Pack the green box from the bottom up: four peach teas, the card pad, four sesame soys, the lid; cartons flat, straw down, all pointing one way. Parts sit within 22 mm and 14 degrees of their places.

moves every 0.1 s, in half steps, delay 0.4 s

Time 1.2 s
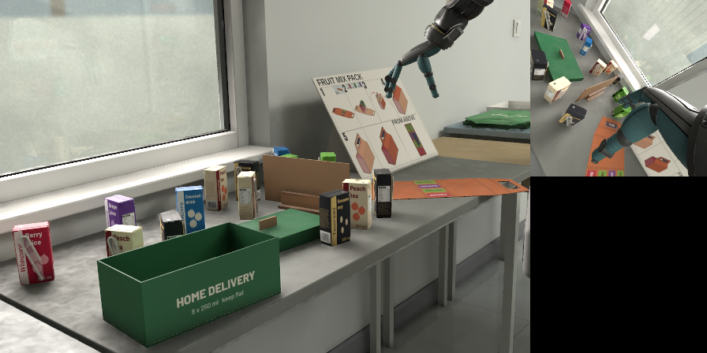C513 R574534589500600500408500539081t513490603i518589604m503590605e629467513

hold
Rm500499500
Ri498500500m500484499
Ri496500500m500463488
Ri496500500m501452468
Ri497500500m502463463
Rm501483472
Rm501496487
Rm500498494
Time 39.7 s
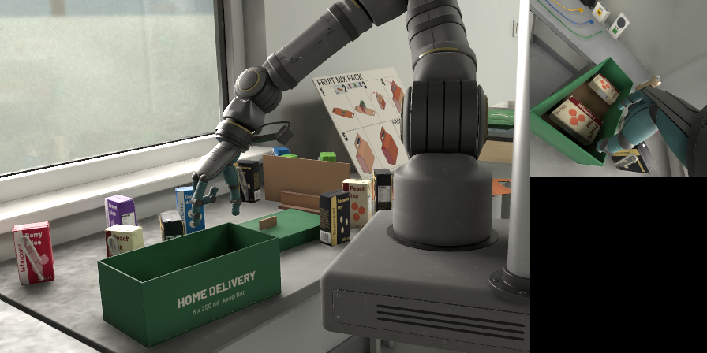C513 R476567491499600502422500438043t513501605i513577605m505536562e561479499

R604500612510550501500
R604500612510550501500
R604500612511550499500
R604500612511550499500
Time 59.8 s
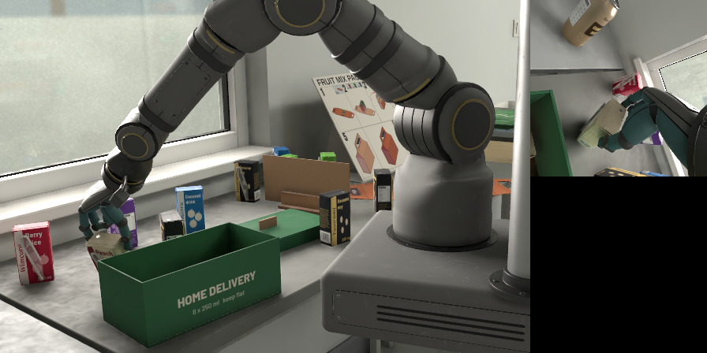C513 R431578485509596525407500536034t513505605i513568605m505537555e509487439

R493542478457500516500
R494542482449500520500
R493536486449502520500
R493524489455502519500
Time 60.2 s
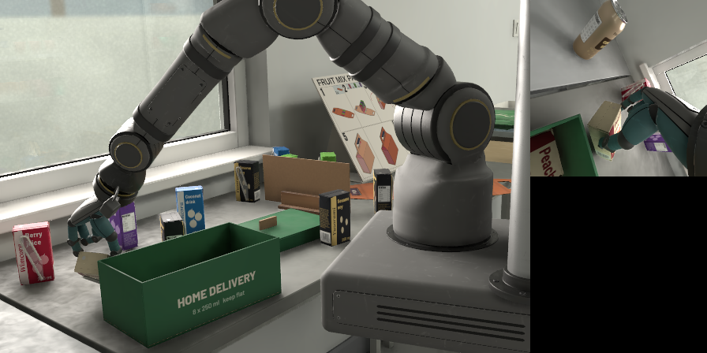C513 R428582478506599514407500536034t512506605i513568605m505537554e508487441

R494506492469500515500t504523498
R497490497482500508500
R498466499
R500444500
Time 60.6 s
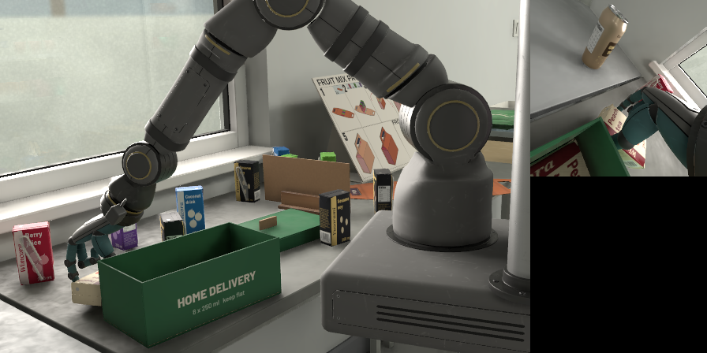C513 R427590473496599488407501536035t512506605i513568605m505538553e507486462

R500412500
R499382502
R500362500
R502354501
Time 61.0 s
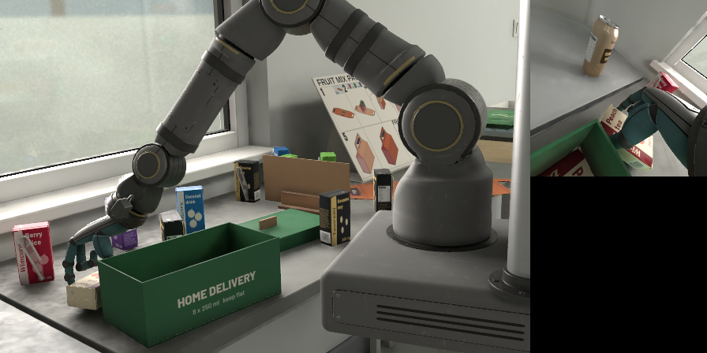C513 R426589472490596475407500536035t512506605i513568605m505538553e509487475

R507366501500508500500
R510386501501518498500
R518420497504532495500
R525452498505544494500
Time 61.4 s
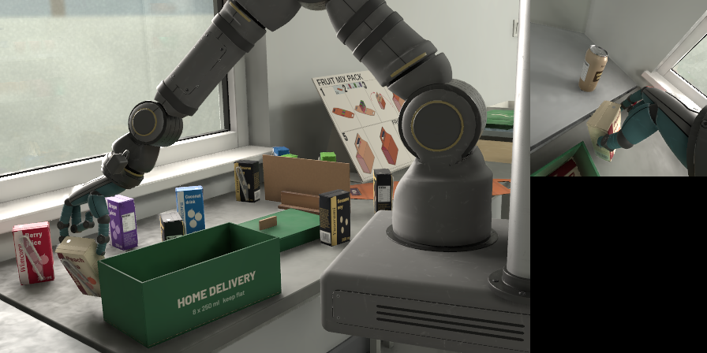C513 R426571472490596475407500537035t514506605i513568605m505538553e517478470

R534480500505556494500
R537496500505566494500
R540504500508570494500
R537506500509572492500
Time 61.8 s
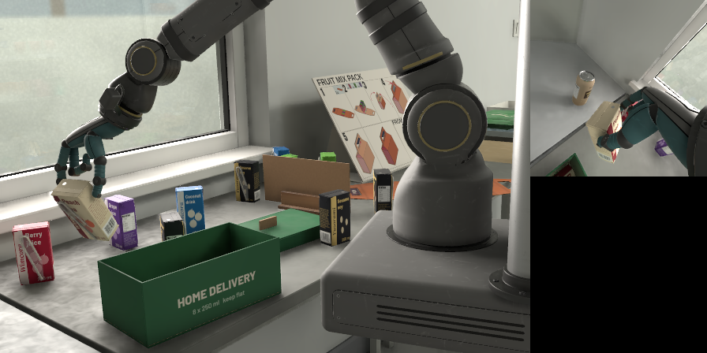C513 R427550472488596476411500545035t515506605i513568605m505538553e527471462

R538508501508570491500t500522497i501480497
R538510501505570491500
R540510500503570490500
R538510498503570490500
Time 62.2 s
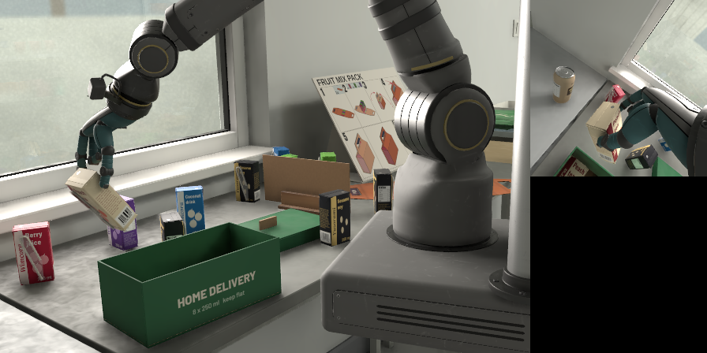C513 R434548471485598484433502574035t515506605i513568605m505538553e531469451

R538510498502572488500
R538510498502570488500
R538508501499570489500
R538508501499570489500t499521497i503478496
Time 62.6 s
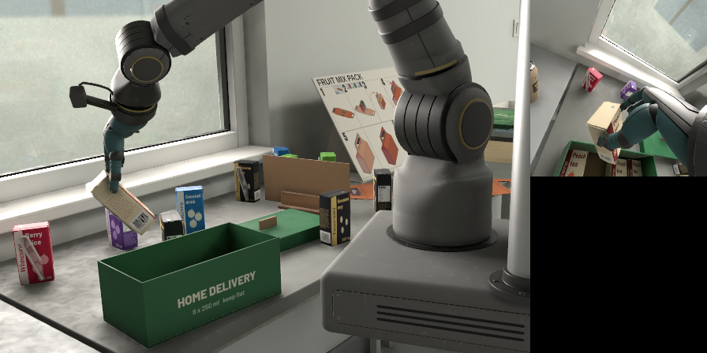C513 R440549472485599494470501595034t515507605i512569605m505538553e529471444

R540508503498570490500
R538508501498570490500
R537508503495566490500
R534508503495562490500
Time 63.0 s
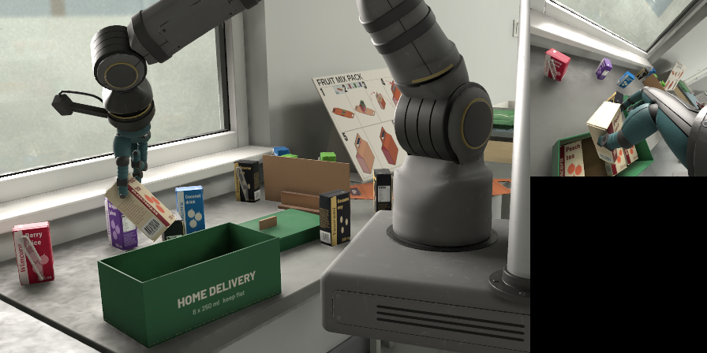C513 R447551471490600500512501599034t515507605i512569605m505538553e524475439

R527506502495550493500
R520504501498536496500
R512500502497520497500
R506500502498510499500
